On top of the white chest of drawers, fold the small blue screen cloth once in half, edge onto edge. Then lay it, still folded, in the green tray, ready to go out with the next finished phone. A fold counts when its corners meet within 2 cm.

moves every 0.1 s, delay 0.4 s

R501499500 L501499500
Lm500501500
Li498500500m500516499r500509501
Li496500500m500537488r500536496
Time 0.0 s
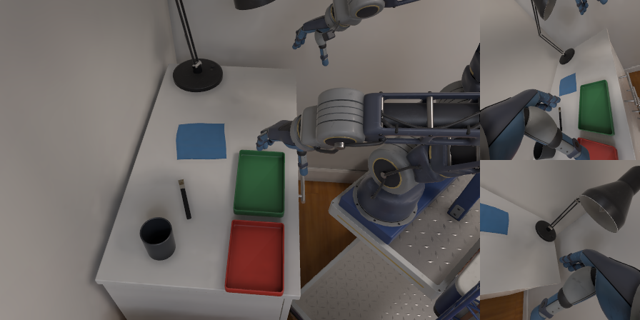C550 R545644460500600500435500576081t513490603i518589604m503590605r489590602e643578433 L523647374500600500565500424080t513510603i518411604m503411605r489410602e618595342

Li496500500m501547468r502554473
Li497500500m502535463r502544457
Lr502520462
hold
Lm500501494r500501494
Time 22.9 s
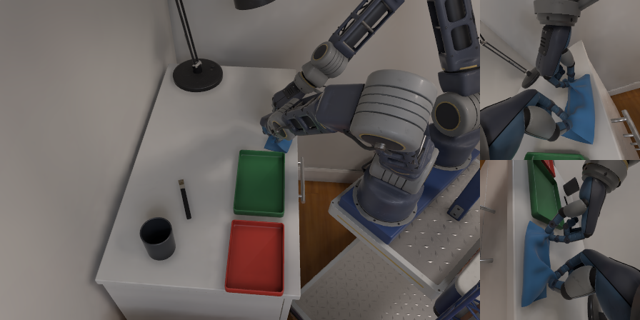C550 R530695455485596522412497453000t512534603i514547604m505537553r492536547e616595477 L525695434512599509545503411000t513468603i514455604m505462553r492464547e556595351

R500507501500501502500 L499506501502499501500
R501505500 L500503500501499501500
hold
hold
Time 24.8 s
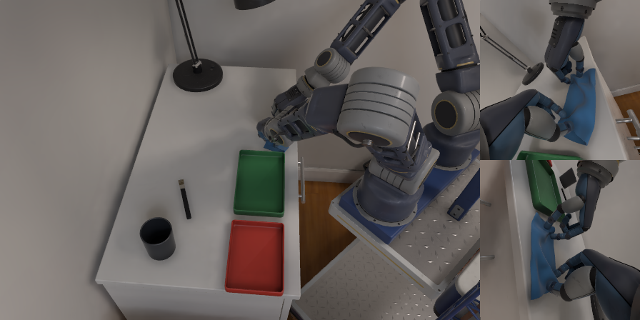C550 R531699458484596521409494459004t513529604i513553606m505537562r492534555e617604490 L523699434511599512548505412003t514471604i513448605m506464562r492466556e551597353

R501501501 Lt496506502
hold
Lt495507502i499501501
Lt495507501
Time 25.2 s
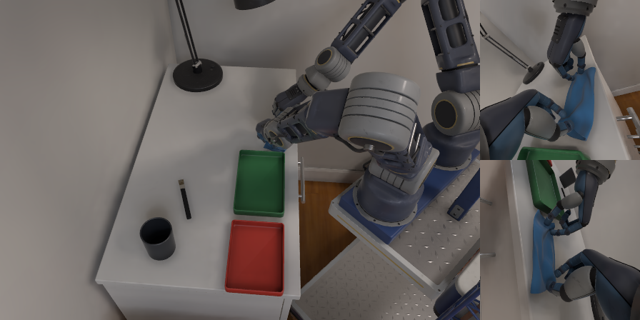C550 R532699459484596521409494459004t514528604i513553606m505536563r492534555e618604490 L522699433511599512548505412002t515471604i513448605m506464562r492466556e551597352

Rt501498500
Rt501499500 Lt495507501
Ri500501500 Li500501499
R501497501 L500495499t495511500i499496499
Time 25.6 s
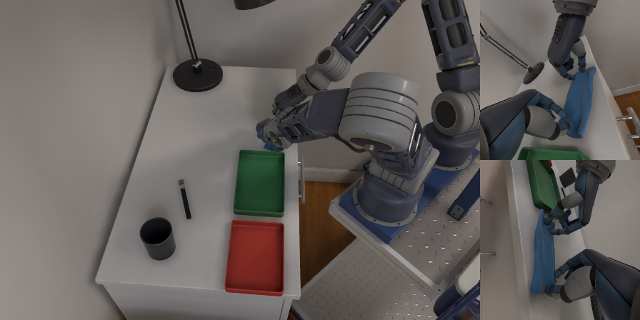C550 R532699459484596521409494459008t512524605i513552606m505536563r492534556e618604490 L522699433511599512548505412002t514471605i513448606m506464563r492466556e551597352

R502491502 L500486500t495509500i499497499
R502487503t501498500i500503500 L499481503500503501500t498509500i499494500
R501485503t501501500i500501500 L499484506500507502500t503498499i500498500
R501486505t500499500i500503500 L499489507499512503500t504498499i500497500
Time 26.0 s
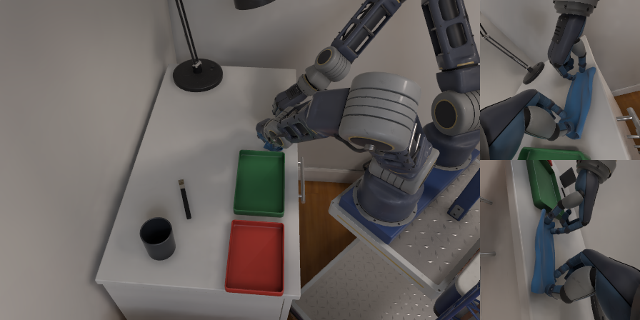C550 R532699459484596521409494459008t512524605i513552606m505536563r492534556e618604490 L522699433512599512548505412003t512473605i513449606m506464563r492466556e551597352

R502486509t500502500i499500500 L499493506499515503500t503496499i500499500
R503488513t500498500i500503500 L499495506499517503500t502500500i500497500
R503488515t500501500i500501500 L499495507499517504500
R503489518t500497500i500504500 L499495508498517504500t500502500i500497500
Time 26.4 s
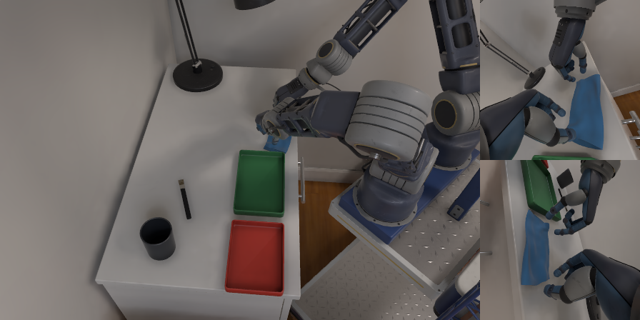C550 R532694461484596521409494459010t513523605i513554606m505536563r492534556e621598484 L522693435510599511541505409014t510481605i513445605m506464563r492466556e554598348

R503489521t500500499i500501500 L499496508498517504500
R504490521t500496500i500503500 L499497508499517504500t500503500i500498500
R504491519t500500499i500500499 L499497508499517504500t500502500
R504492518t500496500i500503500 L499497508499516504500t500502500i500498500
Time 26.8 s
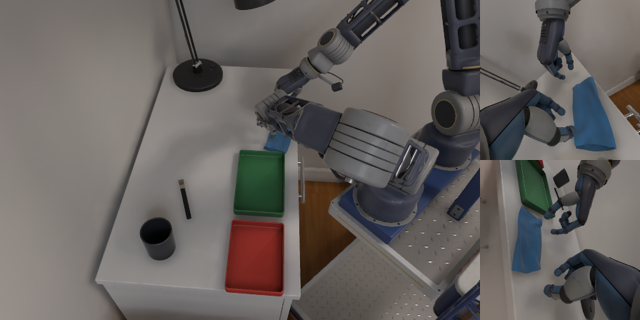C550 R533689467484596521409494459011t513523605i513556606m505536563r492534556e624592476 L521691438507600506517505402014t513479604i513442605m506464563r492466556e547606343

R504493516 L499497508499513503500
R503494511 L499497505499509502500
R501497505t500499500
L501499500
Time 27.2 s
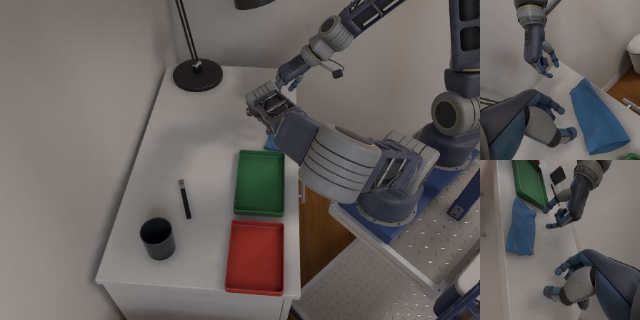C550 R534686475484596521409494459014t513521604i513558605m505536563r492534556e625588470 L520690441503600503492503400017t512482604i513440605m506464563r492466556e538614342

hold
hold
L505502494500502500500
L512506485500506500500t500499500i500501500
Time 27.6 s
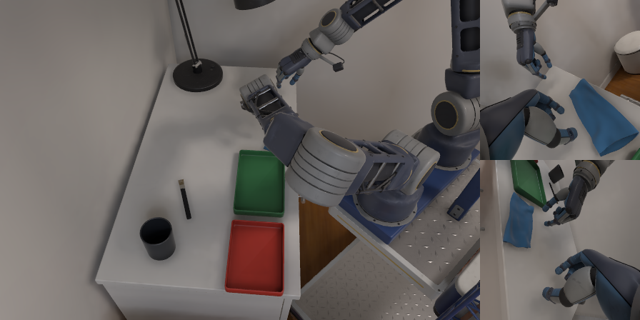C550 R535684479484596521409494459018t513518605i513560606m505536563r492534556e625588468 L519689443500600501481501402019t512483604i513439605m506464563r492466556e534618344

L515509481500508501500
L515511482499509501500
L512511486499507500500
L508511491
L504512495
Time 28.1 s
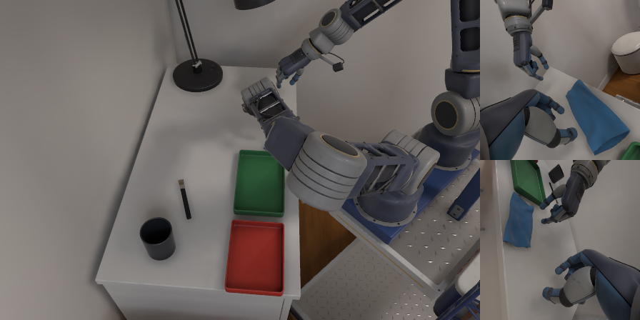C550 R535684479484596521409494459018t513518605i513560606m505536563r492534556e625588468 L522691440500600501477501403018t512482604i513439605m506464563r492466556e534619341

L502512497
L502509499
hold
L501500499
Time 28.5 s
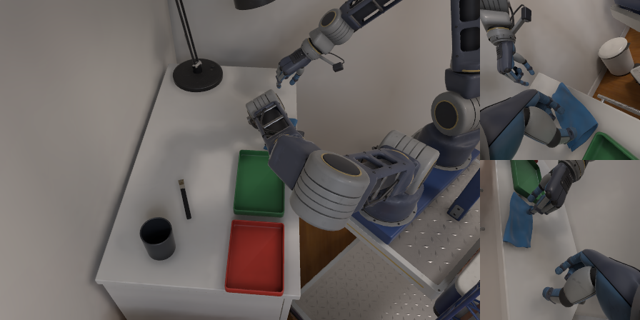C550 R535684479484596521409494459018t513518605i513560606m505536563r492534556e625588468 L526696434500600500468500405017t512482604i513439605m506464563r492466556e535623336

hold
hold
L501500500t501501501
L501501500t501500501i500501500
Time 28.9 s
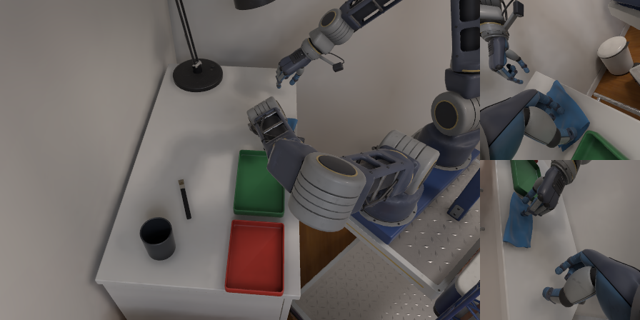C550 R535684479484596521409494459018t513518605i513560606m505536563r492534556e625588468 L527699434500600500468500405017t512482604i513439605m506464563r492466556e534624336

Lt501496500i500505500
Lt500495500
Lt500494500i500505500
Li500505500
Lt500495500i500505500
Lt500495500i500505500
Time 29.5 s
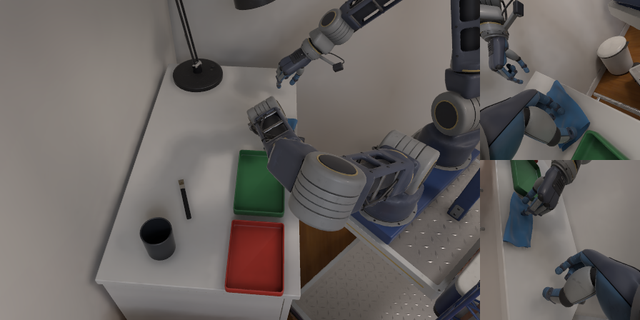C550 R535684479484596521409494459018t513518605i513560606m505536563r492534556e625588468 L527699434500600500468500405015t512481605i513442605m506464563r492466556e534624337

Lt501494500i501506500
Lt501494500i501506500
Lt501494500i501506500
Lt500494500i500506500
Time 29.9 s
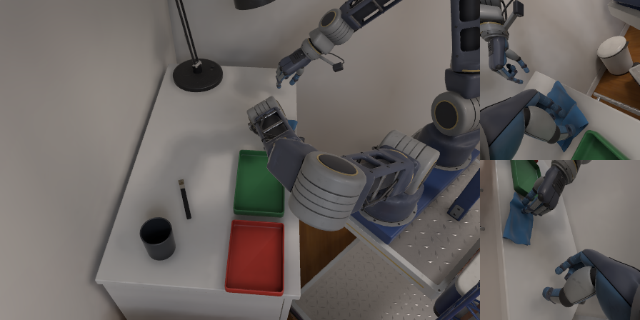C550 R535684479484596521409494459018t513518605i513560606m505536563r492534556e625588468 L527699434500600500468500405008t512476605i513447606m506464563r492466556e534624337

L501501499t500493499i500506499
Lt500492499i501507498
Lt501494498
L501501500t501489497i502510497m500500498r500500498
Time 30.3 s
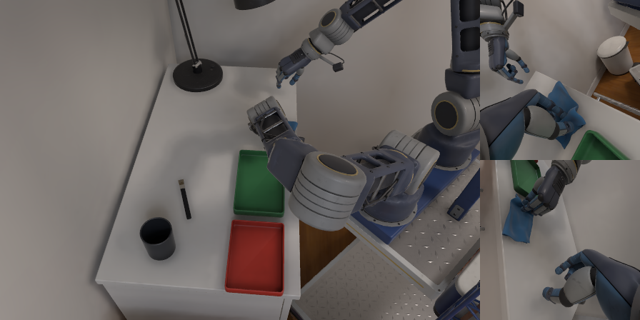C550 R535684479484596521409494459018t513518605i513560606m505536563r492534556e625588468 L527699434500600500468500405000t512471605i514453606m506464563r492466556e534624337

Lt502486495i503514495m500500497
Lr500500497
Lm500500497
Lm500500497r500500498
Lr500500498
Lm500500497r500500498
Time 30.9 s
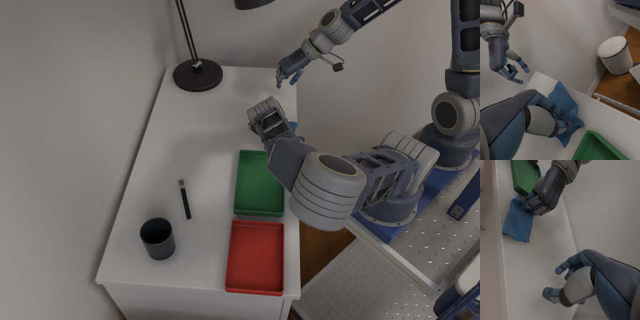C550 R535684479484596521409494459018t513518605i513560606m505536563r492534556e625588468 L527699434500600500468500405000t512470605i515456606m506464561r492466554e534624336

Lr500500498
L501498499m500500497r500500498
L501494499r500499498
L501490499501501500500m500499498r500499498
L501488499
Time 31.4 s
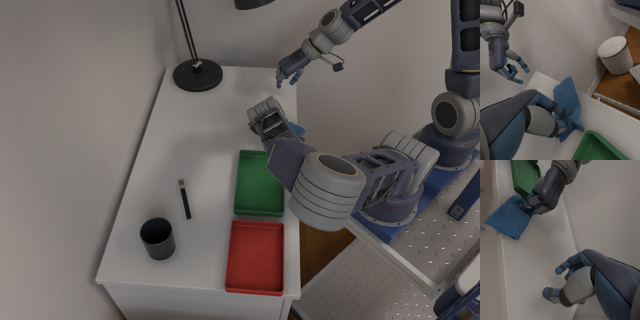C550 R535684479484596521409494459018t513518605i513560606m505536563r492534556e625588468 L527699434500600500468500405000t512468605i519456606m506464557r492466551e534624336

L500490499m500499499r500499499
L500494500t503488496
Lr500499499
L501499500
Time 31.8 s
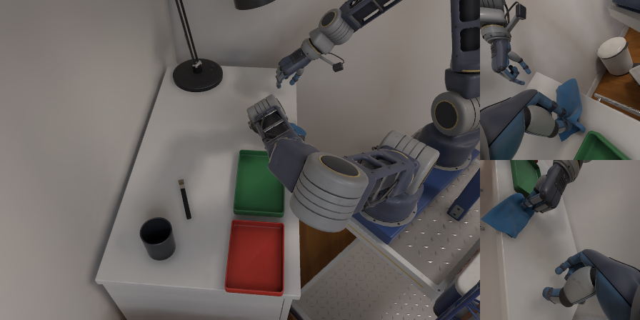C550 R535684479484596521409494459018t513518605i513560606m505536563r492534556e625588468 L527697434500600501468501405000t511468605i519457606m506463554r492465548e535624335

hold
L501499500500498500500
L499498500500495500500
L498498501500492499500
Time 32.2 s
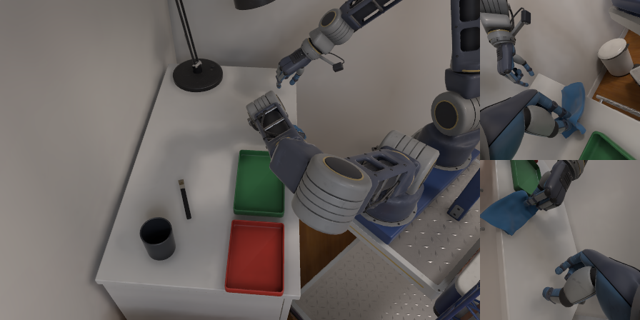C550 R535684479484596521409494459018t513518605i513560606m505536563r492534556e625588468 L527695434500600501468501405000t510467605i519457606m506462553r492464547e536624335

L498498501500490499500
L498498501500489499500
L498498501500489500500
L497498502500490500500
L497497502500490499500
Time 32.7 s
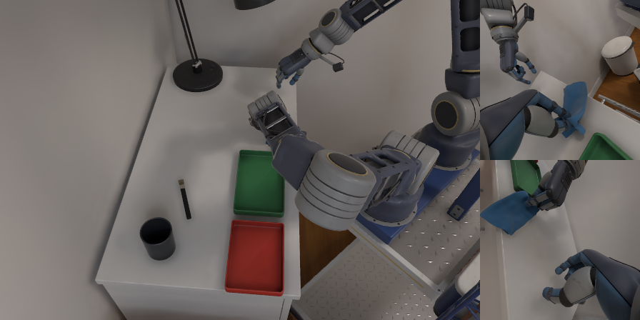C550 R535684479484596521409494459018t513518605i513560606m505536563r492534556e625588468 L526694434501600501474501403000t510467605i519457606m506462553r492464547e537621336

L498497502500490499500
L498498501500490500500
L498498501501490500500
L498498501501489499500
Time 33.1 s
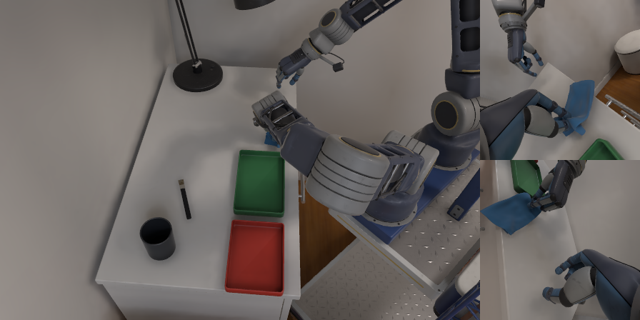C550 R535684479484596521409494459018t513518605i513560606m505536563r492534556e625588468 L525694435501600501490501401000t510467605i519457606m506462553r492464547e541615338

L498497501500489499500
L497497501500490499500
L497498502500490500500
L498498502500490500500
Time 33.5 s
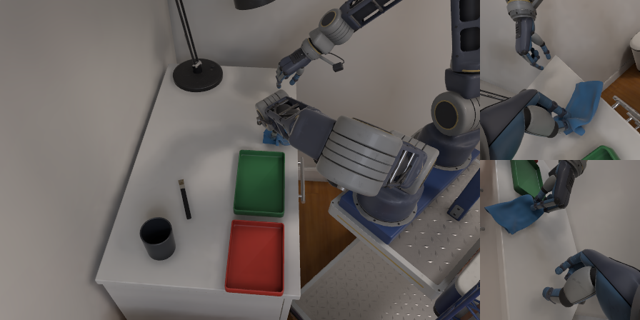C550 R535684479484596521409494459018t513518605i513560606m505536563r492534556e625588468 L523693436502600501505501400000t510467604i519457606m506462553r492464547e545608342

L498498501500490499500
L498498501500490499500
L498497502500490500500
L498497501500490500500
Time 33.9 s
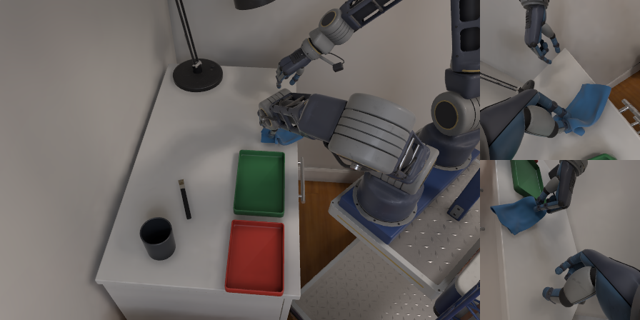C550 R535684479484596521409494459018t513518605i513560606m505536563r492534556e625588468 L522692437503600502520501402000t510467604i519457606m506462553r492464547e549601347

L498498500500493500500
L499499500500497500500
L501499500500499500500
hold
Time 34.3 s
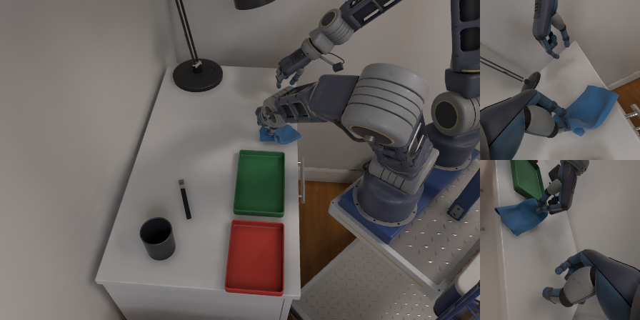C550 R535684479484596521409494459018t513518605i513560606m505536563r492534556e625588468 L521692437504600502535501406000t509467604i519457606m506462553r492464547e554594355

hold
L495497496
L490494492
L488493490
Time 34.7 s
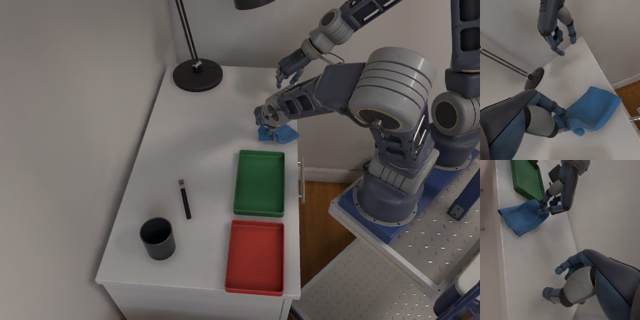C550 R535684479484596521409494459018t513518605i513560606m505536563r492534556e625588468 L520691438504600503541501409000t509467604i519457606m506462553r492464547e556592358

L488492490500500499500
L488492491
L489493492
L494496495
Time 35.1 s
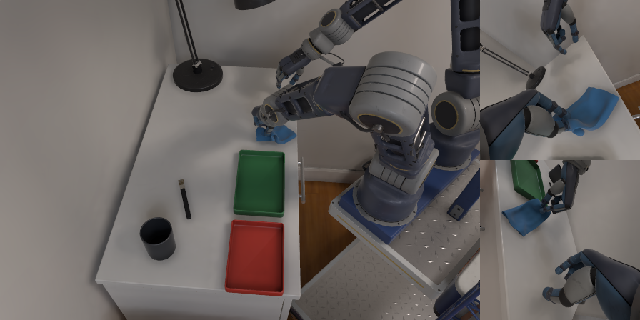C550 R535684479484596521409494459018t513518605i513560606m505536563r492534556e625588468 L518690436504600503541501409000t509467604i519457606m506462553r492464547e556593355

L498498498
hold
hold
L499498490
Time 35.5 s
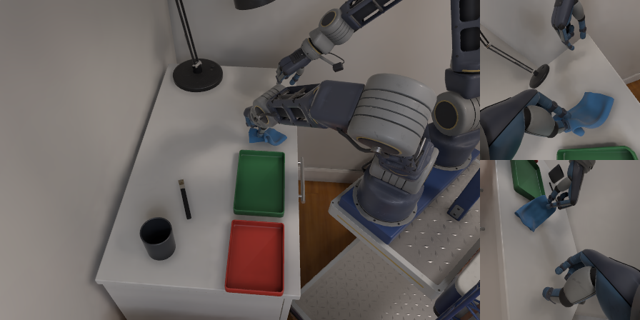C550 R535684479484596521409494459018t513518605i513560606m505536563r492534556e625588468 L513688433505600503541500409000t509467604i519457606m506462553r492464547e555597349

L497496481500500501500
L496496477
L497498475
L498499474
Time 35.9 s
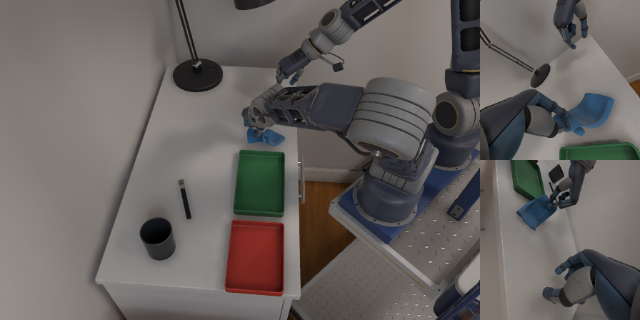C550 R535684479484596521409494459018t513518605i513560606m505536563r492534556e625588468 L512687432505600503541500409000t509467604i519457606m506462553r492464547e555597348

L499500474
L500501475
L501503474500500501500
L502504474499500502500
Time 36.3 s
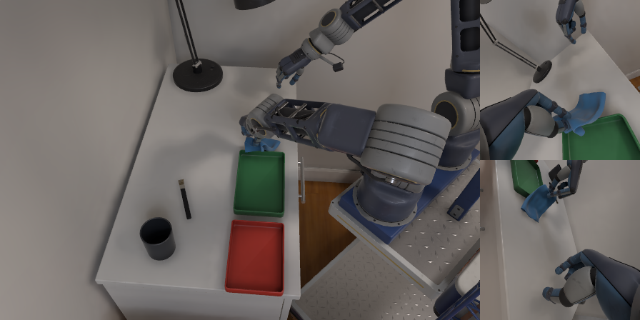C550 R535684479484596521409494459018t513518605i513560606m505536563r492534556e625588468 L510686422504600503541501409000t509467604i519457606m506462553r492464547e558601340

L503504474499500502500
L503504475499500502500
L503504475499500503500
L503503476499500502500
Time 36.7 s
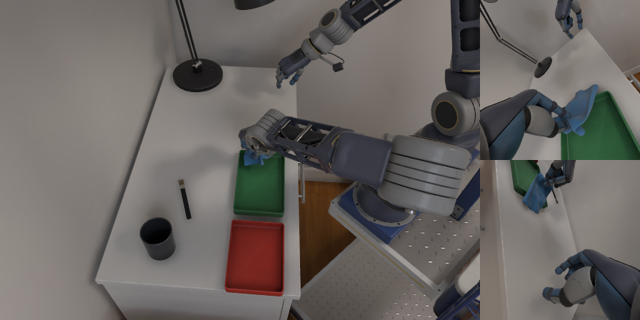C550 R535684479484596521409494459018t513518605i513560606m505536563r492534556e625588468 L510688411503600503541501409000t509467604i519457606m506462553r492464547e564606330

L503503477
L502502478
L502502479
L502502480
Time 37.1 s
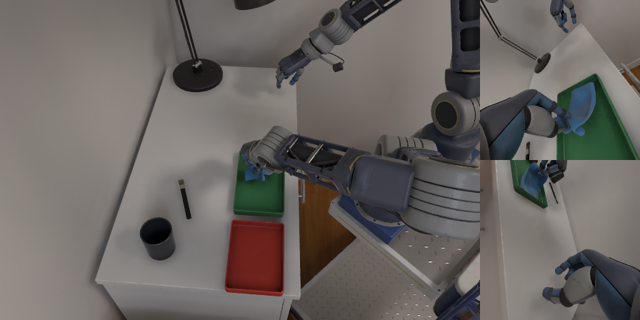C550 R535684479484596521409494459018t513518605i513560606m505536563r492534556e625588468 L511690400500600501541501409000t509467604i519457606m506462553r492464547e571610324

L502502483
L502500489
L501499496
hold
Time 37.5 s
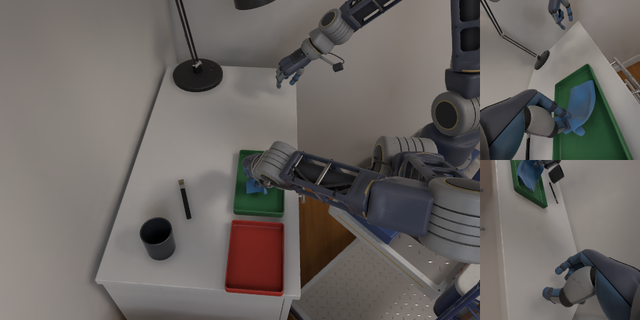C550 R535684479484596521409494459018t513518605i513560606m505536563r492534556e625588468 L511691391500600501541501409000t509467604i519457606m506462553r492464547e577615318

hold
L501501502500503500500
L502504504500506500500
L502505504500507500500
L502504504500507500500
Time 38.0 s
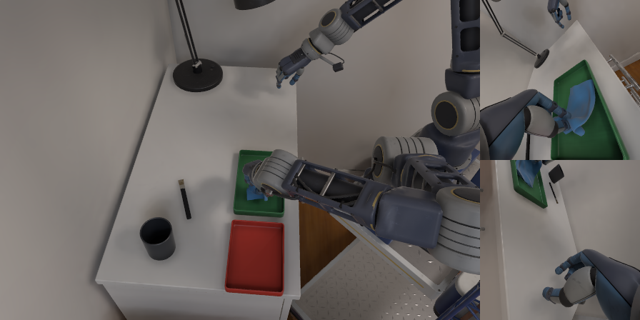C550 R535684479484596521409494459018t513518605i513560606m505536563r492534556e625588468 L511691387500600501541501409000t509467604i519457606m506462553r492464547e580617315

L502504504500507500500
L502504504500507500500
L502503504500507501500
L502503503500507501500
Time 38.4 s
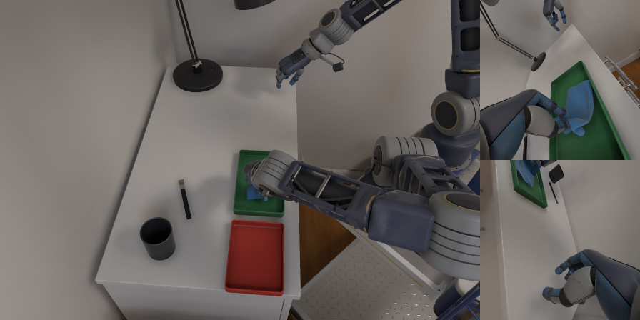C550 R535684479484596521409494459018t513518605i513560606m505536563r492534556e625588468 L512693389500600501535501406000t509467604i519457606m506462553r492464547e577620314

L502503502500506500500
L502503502500506500500
L502503502500506500500
L501503502500506500500
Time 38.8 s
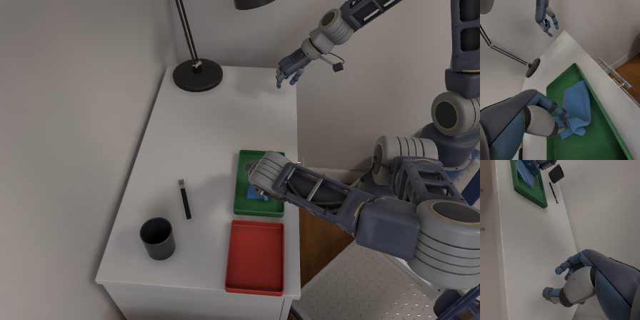C550 R535684479484596521409494459018t513518605i513560606m505536563r492534556e625588468 L512695391500600501525501403000t509467604i519457606m506462553r492464547e573623313

L501502502500506500500
L502502501500506500500
L502502501500506500500
L502503501500505500500
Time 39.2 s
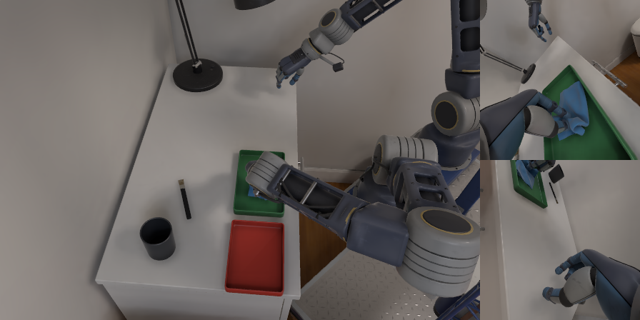C550 R535684479484596521409494459018t513518605i513560606m505536563r492534556e625588468 L513697392500600501516501401000t509467604i519457606m506462553r492464547e570627312

L501502501500503500500
hold
hold
hold
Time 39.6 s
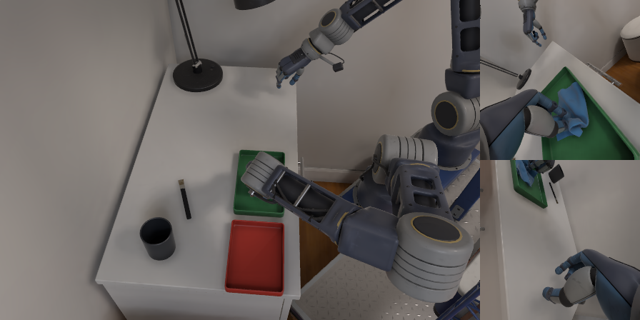C550 R535684479484596521409494459018t513518605i513560606m505536563r492534556e625588468 L513698393500600501506501400000t509467604i519457606m506462553r492464547e567630311

Lt505480492i499520490m500500501r500500501
Lt507470484i501530481
L501500500t509465480i504534476
Lt510466480i506534476m500500499
L501500499t512471484i506530480m499500500
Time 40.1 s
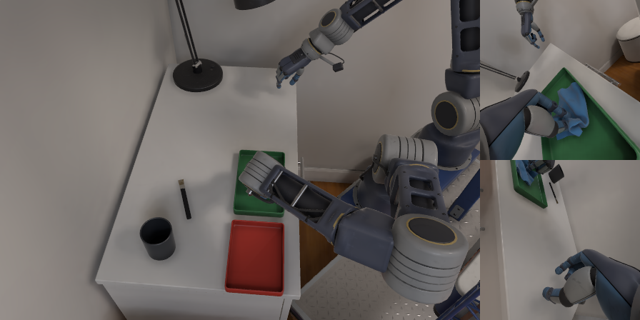C550 R535684479484596521409494459018t513518605i513560606m505536563r492534556e625588468 L513698393500600501504501400000t509467604i519457606m506462553r492464547e566630311

L501500497t507497498i500497501m500502503r500501503
L500500496t503519507i495477511m500503507r500501504
L499500496t502525508i494468512m500502506r500502506
L499499496t500525507i495466511m500500504r500501505
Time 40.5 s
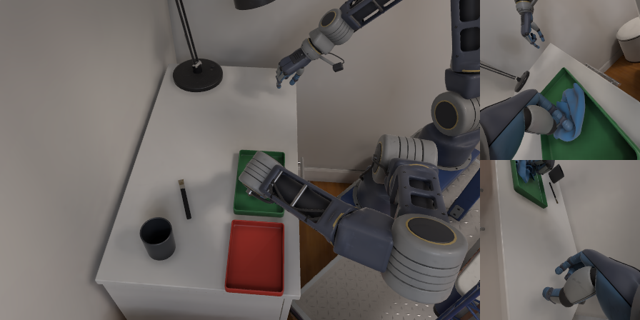C550 R535684479484596521409494459018t513518605i513560606m505536563r492534556e625588468 L513698393500600501504501400000t508450597i519480593m505461553r492464548e566630311

L500499496t501524505i496470507m500500504
L500499496t506533505i496463507r500500502
L500499496t509538506i496459506
L499499496t510530502i497469501
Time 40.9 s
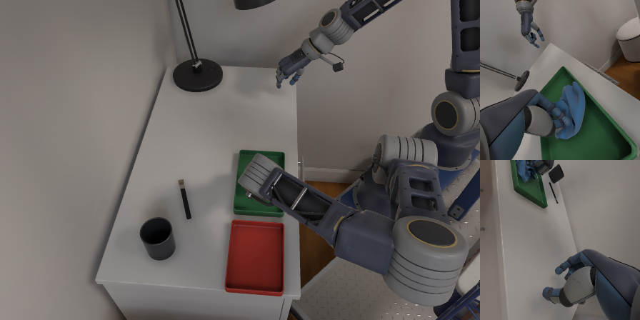C550 R535684479484596521409494459018t513518605i513560606m505536563r492534556e625588468 L513698392500600501504501400000t509457599i516469598m505463559r492466553e567631311

L499500496t502504501
L500500497t498493500i499494499
Lt497489500i500502500
Lt498493500i500507501
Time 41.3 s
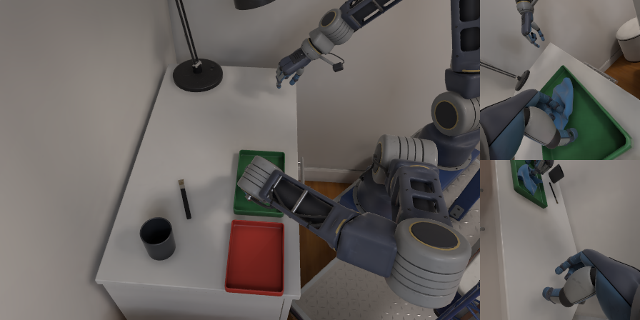C550 R535684479484596521409494459018t513518605i513560606m505536563r492534556e625588468 L512698390500600501504501400028t514488604i512431605m505463562r492466556e568631310

Lt499496500i501510501
Li501511501
Li501511501
Li501510500
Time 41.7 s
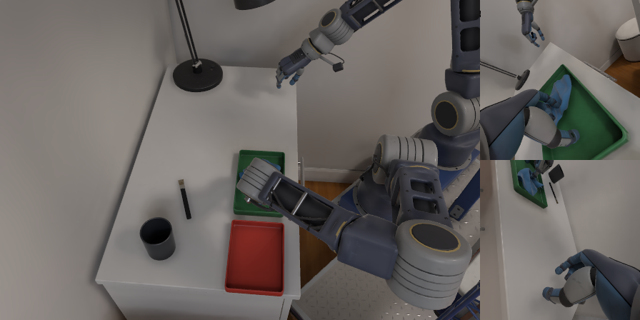C550 R535684479484596521409494459018t513518605i513560606m505536563r492534556e625588468 L512698389500600501504501400029t513485605i511422604m505463562r492466556e568632310

Li501508500
Li501506500
Li500504500
hold
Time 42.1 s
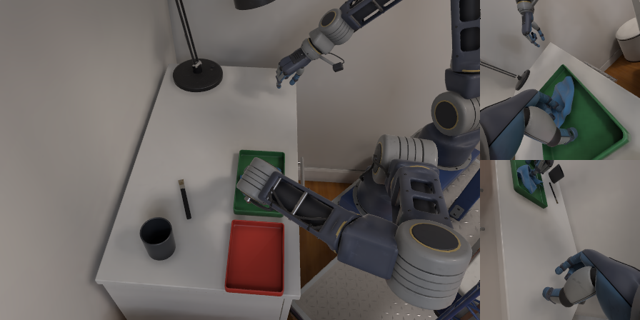C550 R535684479484596521409494459018t513518605i513560606m505536563r492534556e625588468 L512698389500600501504501400021t513482605i512434606m505463562r492466556e568632310

hold
L501491499t500503500i500498500
L501482499t500505500i500496500
L499477501t500505500i500494500
L497478504i500495500
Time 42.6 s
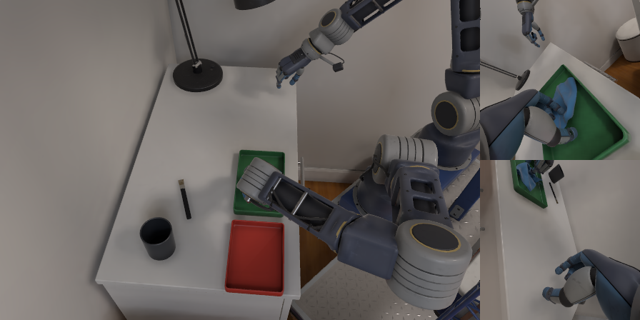C550 R535684479484596521409494459018t513518605i513560606m505536563r492534556e625588468 L512698389500600501504501400017t513482605i513440605m505463562r492466556e568632310

L493481509500499500500t500503500i500496500
L488484515500497500500i500497500
L481487523500495500500
L476489530500494500500
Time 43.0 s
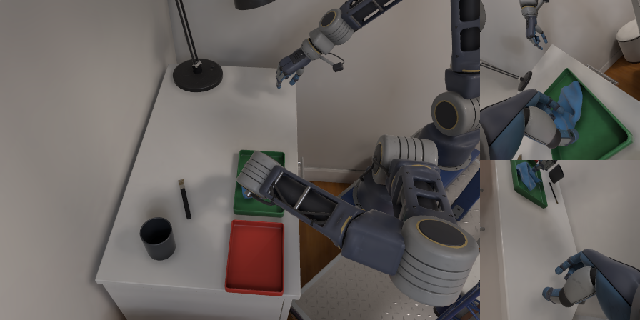C550 R535684479484596521409494459018t513518605i513560606m505536563r492534556e625588468 L512692389500600501504501400023t512486605i513437606m505463562r492466556e569630310

L473490533500494500500
L474491531500494500500
L479492525500495501500
L485494519500497501500
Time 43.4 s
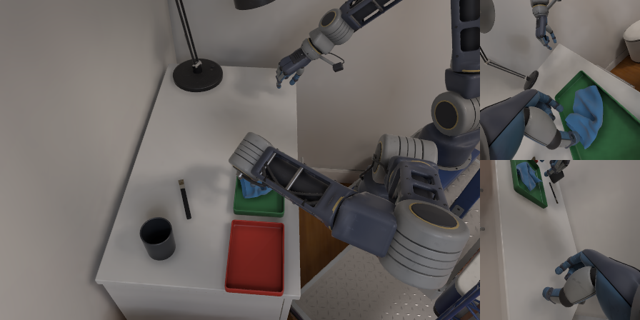C550 R535684479484596521409494459018t513518605i513560606m505536563r492534556e625588468 L506685396500600500508500400028t512489605i513433606m505463562r492466556e564624315

L493496510
hold
L501499499
hold
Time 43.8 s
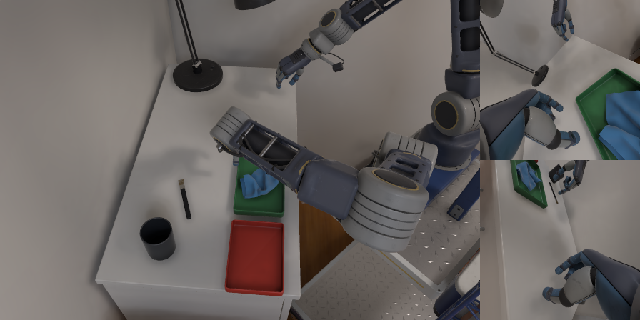C550 R534684479484596521409494459018t513518605i513560606m505536563r492534556e625588468 L495682409500600500517500401028t512489605i513432605m505463562r492466556e552618326

L502500499i500501500
L505502497500506500500
L509503494500512500500t500498500
L512504493500515500500t500499500
L513505493500517500500t500498500i500502500
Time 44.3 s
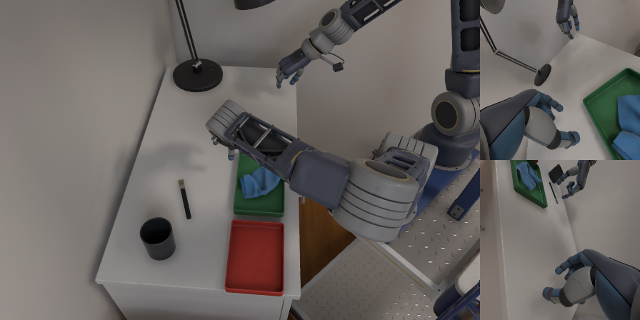C550 R535684479484596521409494459018t513518605i513560606m505536563r492534556e625588468 L493681412500600500517500402028t512489605i513432605m505463562r492466556e549618328

L513505493500517500500t500499500i500501500
L513505492500517500500i500501500
L513505492500517500500
L513505492500517500500i500501500
